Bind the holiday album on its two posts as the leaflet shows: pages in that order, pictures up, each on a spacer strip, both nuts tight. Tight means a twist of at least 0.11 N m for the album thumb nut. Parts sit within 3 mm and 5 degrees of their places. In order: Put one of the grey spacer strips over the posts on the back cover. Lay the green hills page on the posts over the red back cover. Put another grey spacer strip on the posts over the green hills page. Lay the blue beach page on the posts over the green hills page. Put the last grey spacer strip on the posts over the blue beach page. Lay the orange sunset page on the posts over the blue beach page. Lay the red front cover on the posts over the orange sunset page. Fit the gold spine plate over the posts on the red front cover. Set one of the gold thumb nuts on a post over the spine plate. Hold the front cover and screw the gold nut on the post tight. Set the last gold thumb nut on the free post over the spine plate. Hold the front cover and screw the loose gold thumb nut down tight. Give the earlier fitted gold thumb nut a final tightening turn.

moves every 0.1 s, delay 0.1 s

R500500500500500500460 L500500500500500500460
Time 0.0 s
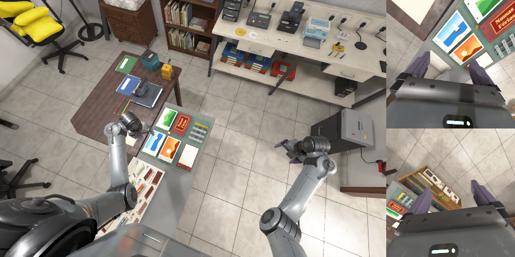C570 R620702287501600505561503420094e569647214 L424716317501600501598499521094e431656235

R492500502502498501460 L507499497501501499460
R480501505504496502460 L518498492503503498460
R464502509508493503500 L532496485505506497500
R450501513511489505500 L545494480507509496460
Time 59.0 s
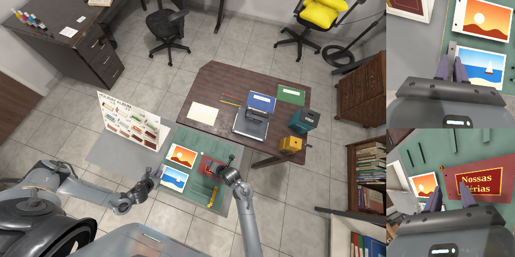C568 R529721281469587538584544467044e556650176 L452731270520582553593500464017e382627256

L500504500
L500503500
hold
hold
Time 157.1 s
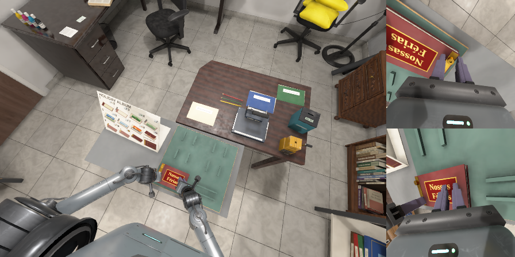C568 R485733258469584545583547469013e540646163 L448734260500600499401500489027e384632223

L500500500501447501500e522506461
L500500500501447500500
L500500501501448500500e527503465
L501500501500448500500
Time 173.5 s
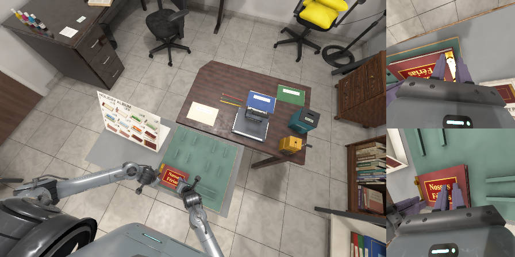C568 R485733258469584545582547469013e540646163 L448734260500600500424500565027e379628241

L501500500500447500500
L500500500500448500500e509508466
L500500500500448500500
L500500500500447500500
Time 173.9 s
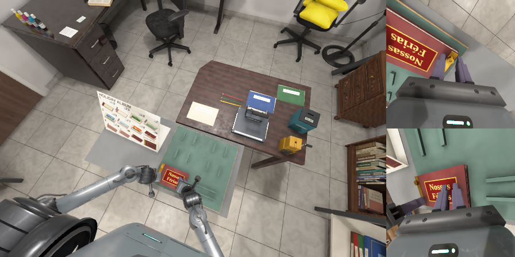C568 R485733259469584545582547469013e540646163 L448734260500600500401500489027e382632226

L501500499500447500500
L500500500500447501500e523506462
L500500500500448501500
L501500500501448500500
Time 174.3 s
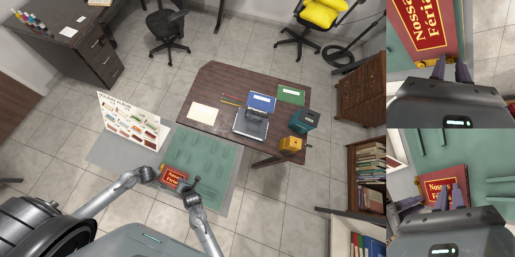C568 R485733259469584545582547469013e540646163 L448734260500600499441499419027e392635207

L501500500501447500500
L500500501500447500500e532502473
L500500501500448500500
L500500500501448501500
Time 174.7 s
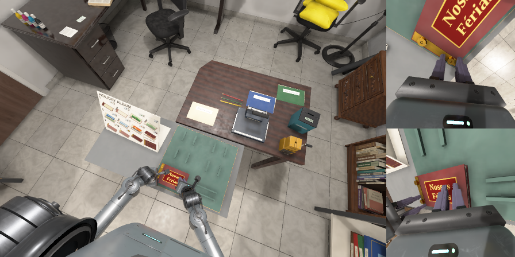C568 R485733259469584545582547469013e540646163 L448734260501600499519499402027e407636193

L501499500501448501500e544500479
L501499501500448500500
L501500500500452500473
L500500500500471501500
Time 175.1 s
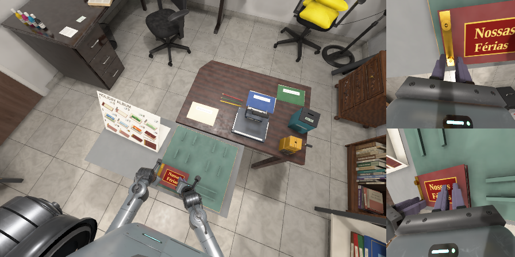C568 R485733259469584545582547469013e540646163 L448734260501600499584499446027e428636183

L500500500500495501500
L499500501501522501500e476501505
L500500501501543500500
L500500501500551500500e458501513
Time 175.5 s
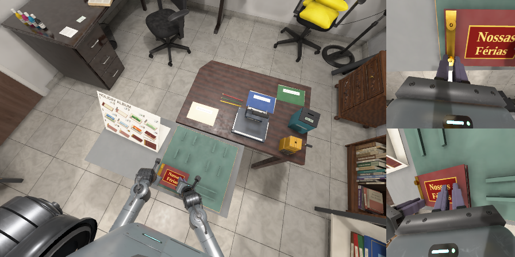C568 R485733259469584545582547469013e541646163 L448734260500600500581500441015e429636183

L500500501500553500500
L500500501500553500500e460500519
L500500501500552500500
L500500501500552500500e463499527
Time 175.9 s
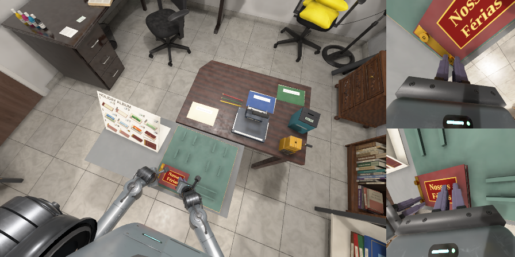C568 R485733259469584545583547469013e541646163 L448734260500600500514500401015e412636189

L500500501500553500500
L500500501500553500500
L500500501500553500500e468496537
L500500501500553500500
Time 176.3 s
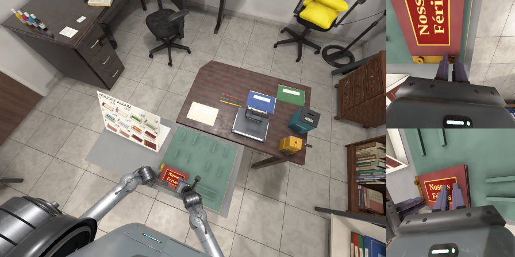C568 R485733258469584545583547469013e541646163 L448734260500600499439500421015e397636201

L500500501501552500500
L500500501501552500500
L500500500500553500500
L500500500500553500500e485492543
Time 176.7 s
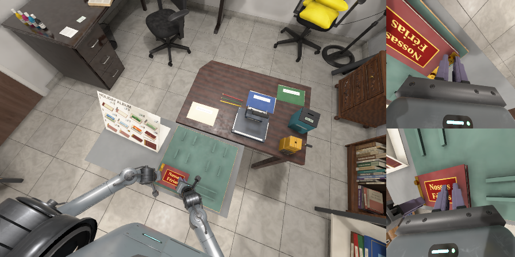C568 R485733258469584545583547469013e541646163 L448734260500600500401500488015e385633218

L500500500500552500500
L500500500500552500500
L500500500500552500500
L500500500500552500500
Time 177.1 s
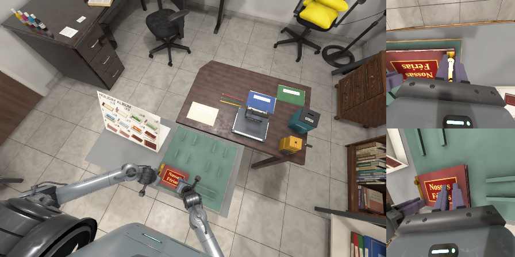C568 R485733258469584545583547469013e541646163 L448734260500600500423500564015e380629236

L500500500500552500500
L499500501500552500500
L499500501500551500500
L499500501500551500500
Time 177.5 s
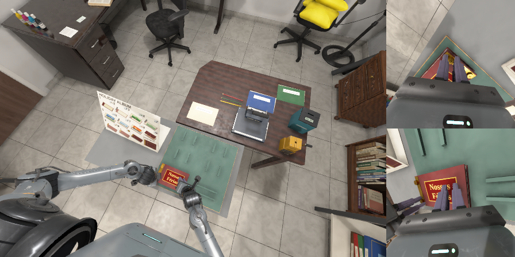C568 R485733258469584545582547469013e540646163 L448734260500600499492501600015e379626248

L500500501501552500500
L500500500501552500500
L500500500500552500500
L500500500500551500500
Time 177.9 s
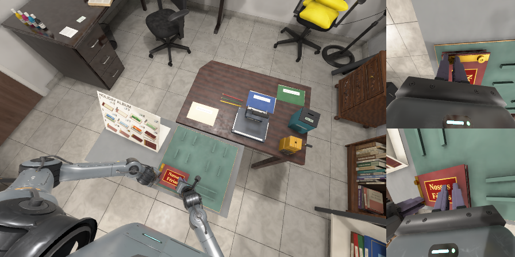C568 R485733258469584545582547469013e540646163 L448734260500600500566500575014e380623258

L500500500500552500500
L500500500500552500500e507494520
L500500500500552500500
L500500500501552500500
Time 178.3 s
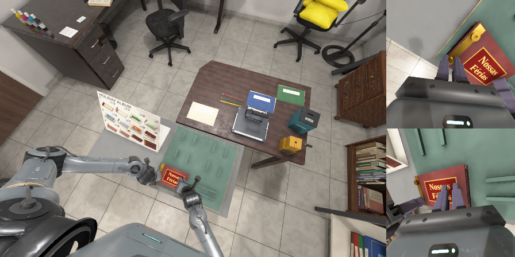C568 R485733258469584545582547469013e540646163 L448734260500600499600500506014e382621266

L500500500501552500500
L500500500500552500500
L500500500500552500500
L500500500500552500500
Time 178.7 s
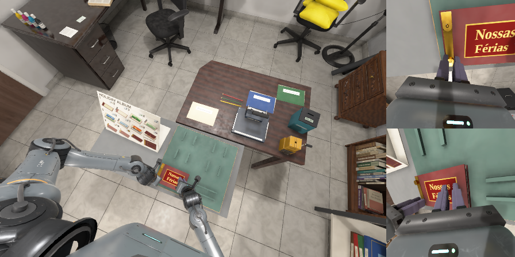C568 R485733258469584545582547469013e540646163 L448734260500600500574500433014e385619273

L499500500500552501500
L499500500500552500500
L500500500500549500500
L500500500500530500500
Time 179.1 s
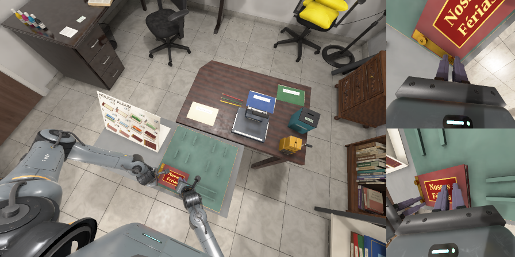C568 R485733258469584545582547469013e540646163 L448734260500600500504500400015e388616279

L501500500500510500500
hold
hold
L500500500500500500513
hold
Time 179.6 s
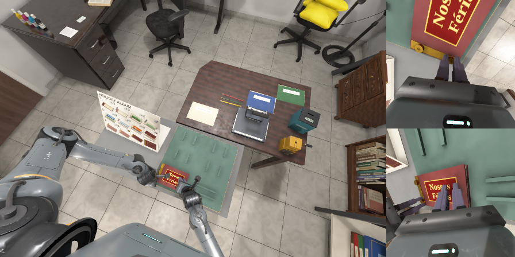C568 R485733258469584545583547469013e541646163 L448734260500600500487500401014e390616281

hold
hold
hold
hold
L500498500500495500500
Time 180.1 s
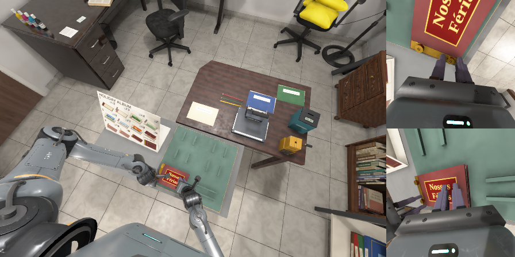C568 R485733258469584545582547469013e541646163 L448734260500600500487500401027e390616281

L501494501500487500500
L501492503500477500500
L503493507500465500500
L504496510500459500500
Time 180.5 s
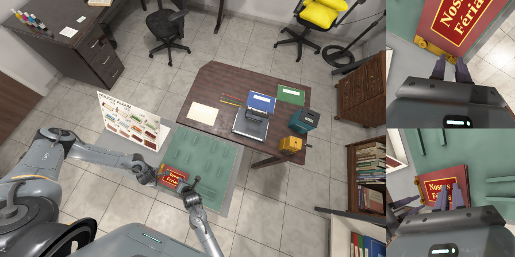C568 R485733258469584545582547469013e541646163 L448732261500600500507500400027e388615280

L506498513500457500500
L506499514500456500500e500504496
L506499514500456500500
L506499513500457500500
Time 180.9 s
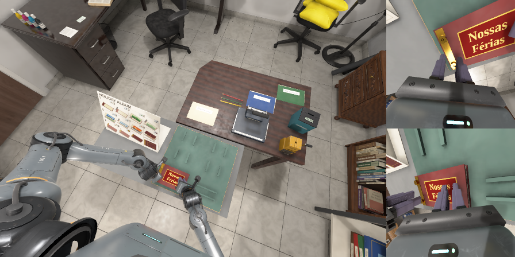C568 R485733258469584545582547469013e541646163 L450731266500600500566500425027e387617277

L505500513500457500500
L505500514500457500500
L506499514500457500500
L506499512500462500500
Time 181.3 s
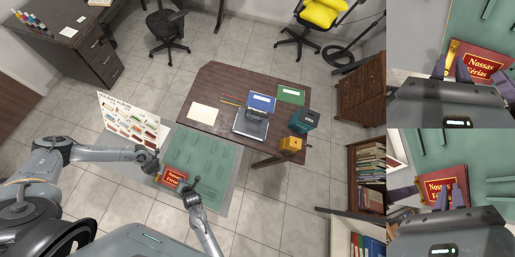C568 R485733258469584545582547469013e540646163 L453731273500600500598500482027e387619274

L504500508500471500500
L502500505500482500500
hold
hold
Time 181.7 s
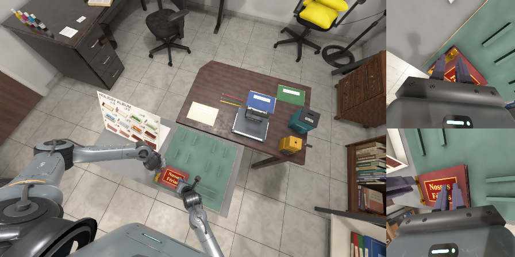C568 R485733258469584545582547469013e540646163 L455730277500600500596500527027e388622272

hold
hold
L500502500
L500504500
L500506500
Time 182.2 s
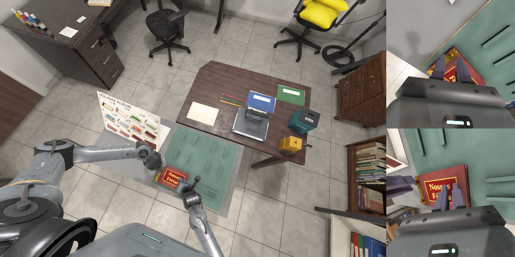C568 R485733258469584545582547469013e540646163 L455731277500600500596500528027e388622272

L500508500
L500507500
L500504500
L500502500
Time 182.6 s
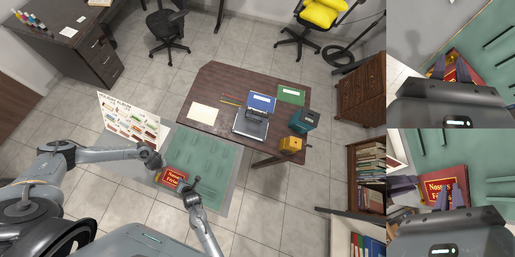C568 R485733258469584545582547469013e540646163 L455734277500600500596500528027e389623272

hold
hold
L499500500500500500473
hold
hold
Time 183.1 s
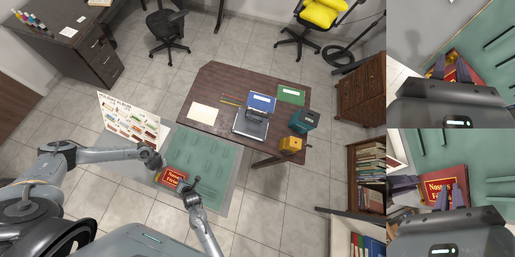C568 R485733258469584545582547469013e540646163 L455734277500600500596500528027e389623271

hold
hold
L500500500
L500500500500502500500
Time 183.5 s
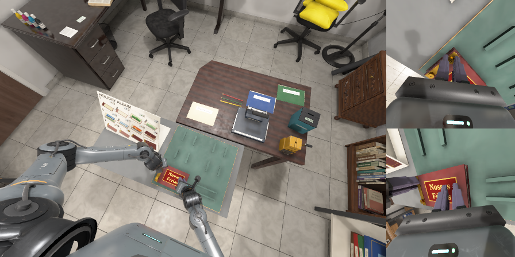C568 R485733258469584545582547469013e540646163 L455734277500600500596500528014e389623271

L500500500500511500500
L500500500500523500500
L500500500500536500500
L500500500500545500500
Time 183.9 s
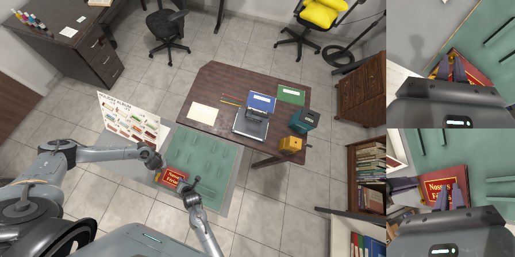C568 R485733258469584545582547469013e540646163 L455734277500600500599500511014e389622273

L500500500500549500500
L500500500501550500500
L500500500501550500500
L500500500500549500500
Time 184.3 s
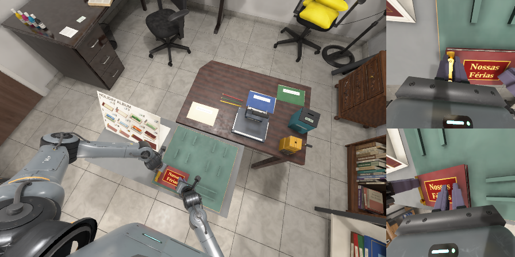C568 R485733258469584545582547469013e540646163 L455734277500600500581500442014e392619279

L500500500500549501500
L500500500500546500500
L500500500500529500500e506494510
hold
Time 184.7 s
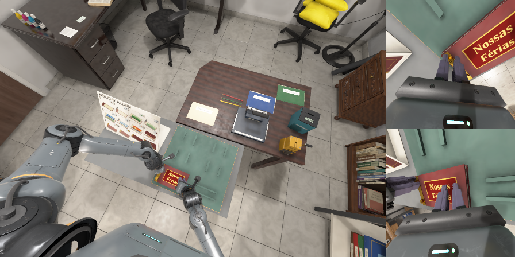C568 R485733258469584545582547469013e540646163 L455734277500600500522500402015e395616284

hold
L500500500500500500512
hold
hold
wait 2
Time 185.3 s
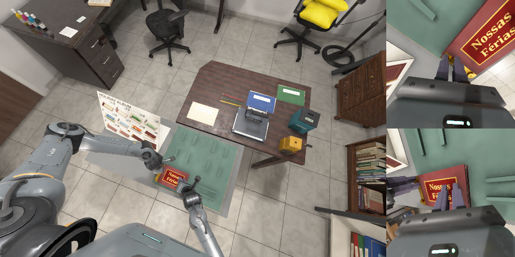C568 R485733258469584545582547469013e540646163 L454734277500600500514500401015e396616286

hold
R501502499 L500499500
R502498499 L500495500
R504492498500500500540 L500490500500499500540
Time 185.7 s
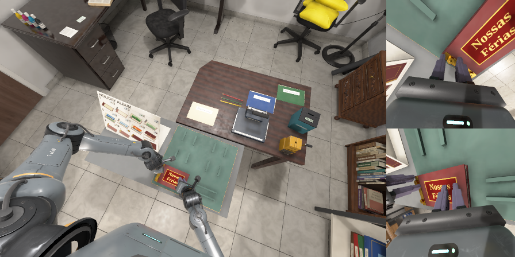C568 R485733258469584545583547469013e541646163 L454734277500600500513500401027e395616286

R509484494500500500540 L499483500502493499540
R515478490500500500540 L497476501505486497539
R522477484500500500540e514491475 L495473500508477495500
R527477481500500500540 L494472500511469492500
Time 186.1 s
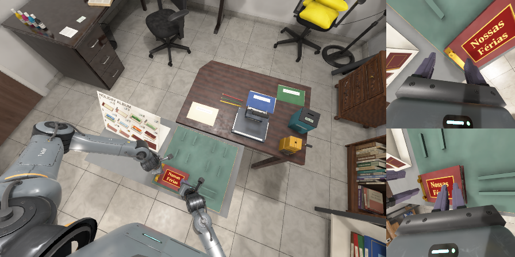C568 R490725255469584545583547469020e544645157 L454725277503600506529505404076e390612285

R529476479500500500540 L493470500511465490500
R530476479500500500538 L492470500511465488500
R529477480e521484474 L493471501510467486500
R527479481 L493473500509469486500
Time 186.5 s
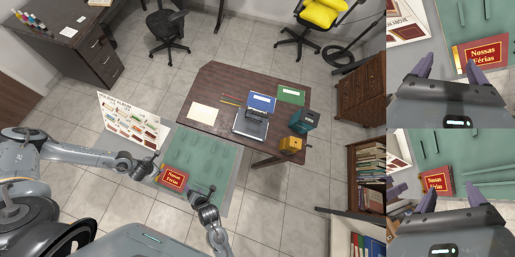C568 R504714246469584545583547469078e554639145 L450712277510596526574510434079e376605276

R522483485 L494477501507475488500
R517488489 L496483501505482490500
R509494494 L497491502503490494500
R503498498
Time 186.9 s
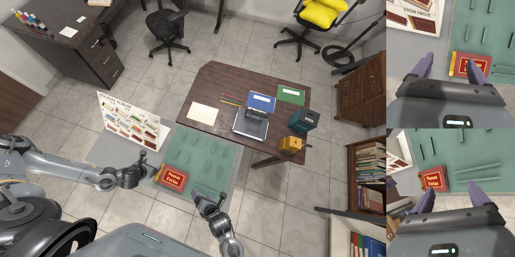C568 R513708240469584545583547469080e563633137 L448703277515591538593500464079e369600270

L500500501501500500500
hold
hold
hold
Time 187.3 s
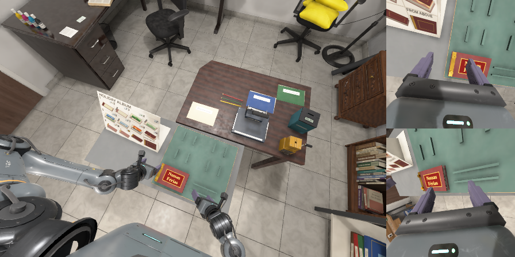C568 R513707240469584545583547469080e563632136 L448702277515591539594500465079e369600269

hold
hold
hold
hold
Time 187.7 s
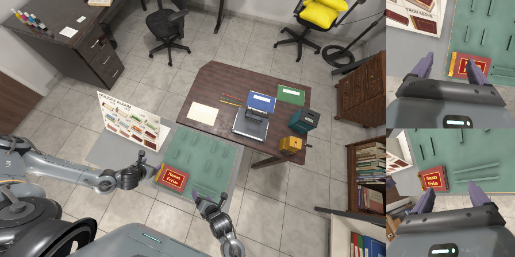C568 R513707240469584545583547469080e563632136 L448702277515591539593500464079e369600269

hold
hold
hold
hold
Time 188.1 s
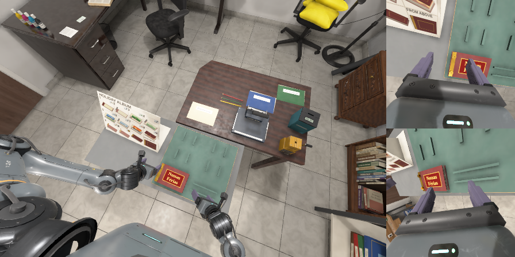C568 R513707240469584545583547469080e563632136 L448702277515591539593500464079e369600269

done
